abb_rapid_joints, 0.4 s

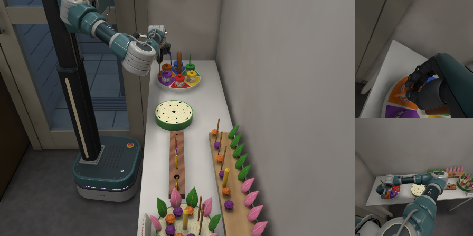R joints 72 34 -98 123 64 -45 5, 341 89 116, -1 3 -100, 4 100 3, 0, tips 15 38 124, 24 53 125, 6 53 125, -10 43 56, -22 42 51. Torso joints 747. Base. Camera 560 -1229 841, -7 76 -64, 99 10 2
MoveAbsJ [72.1,33.6,-98.3,122.5,64.3,-44.7,5.5], vmax, fine, tool0;
g_MoveTo 0.0;
Set_thumb [14.6,38.2,124.1];
Set_index [23.8,53.1,125.3];
Set_middle [5.6,52.8,125.0];
Set_ring [-10.3,43.1,56.2];
Set_little [-21.8,41.6,51.2];
Set_torso [747.1];
Set_base [0.0,0.0,0.0];

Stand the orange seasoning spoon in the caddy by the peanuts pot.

MoveAbsJ [72.1,33.6,-98.3,122.5,64.3,-44.7,5.4], vmax, fine, tool0;
g_MoveTo 6.2;
Set_thumb [14.7,35.4,124.2];
Set_index [23.9,57.1,125.3];
Set_middle [5.6,57.0,125.0];
Set_ring [-10.6,42.6,55.7];
Set_little [-21.1,40.7,51.9];
